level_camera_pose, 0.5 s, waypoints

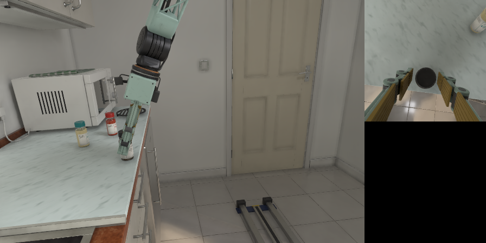R -211 289 710, -37 93 -4, -9 0 100, 65. Camera 346, -2 30 95, 100 6 0
R447572427463593496491500600065

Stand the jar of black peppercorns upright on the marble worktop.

R447573428463593497492500600025
